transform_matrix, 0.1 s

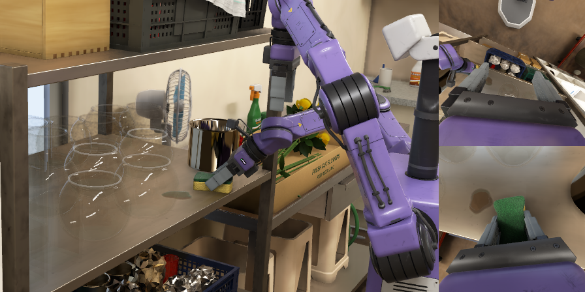R 555 -207 22, 72 10 -68, 13 -99 -1, 51. L 357 3 295, 0 0 -100, 0 100 0, 94. Camera 81 1527 607, 25 -93 -26, -96 -27 6
right matrix: 0.679 0.127 0.723 0.555 0.083 -0.992 0.096 -0.207 0.729 -0.006 -0.684 0.022; gripper: 0.051
left matrix: -1.000 0.000 0.003 0.357 0.000 1.000 0.000 0.003 -0.003 0.000 -1.000 0.295; gripper: 0.094

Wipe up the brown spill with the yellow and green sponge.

right matrix: 0.684 0.057 0.728 0.588 0.035 -0.998 0.045 -0.192 0.729 -0.006 -0.685 0.018; gripper: 0.048
left matrix: -1.000 -0.001 0.002 0.359 -0.001 1.000 -0.001 0.004 -0.002 -0.001 -1.000 0.295
